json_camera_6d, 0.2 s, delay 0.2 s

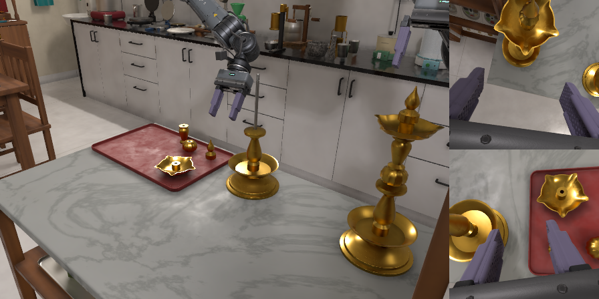R -4 -101 1014, -32 93 -17, -86 -22 45, 54. L 378 -159 680, -25 96 10, -81 -26 52, 94. Base. Camera 524, 1 -90 -44
{"right": {"position": [-0.004, -0.101, 1.014], "rotation": [-0.387, -0.293, -0.874, -0.864, -0.216, 0.454], "gripper": 0.054}, "left": {"position": [0.378, -0.159, 0.680], "rotation": [-0.532, -0.050, -0.845, -0.809, -0.264, 0.525], "gripper": 0.094}, "base": [0.000, 0.000, 0.000]}

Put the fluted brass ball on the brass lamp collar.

{"right": {"position": [-0.074, -0.079, 1.084], "rotation": [-0.572, -0.307, -0.761, -0.689, -0.323, 0.649], "gripper": 0.051}, "left": {"position": [0.378, -0.159, 0.679], "rotation": [-0.532, -0.050, -0.845, -0.809, -0.263, 0.525], "gripper": 0.094}, "base": [0.000, 0.000, 0.000]}
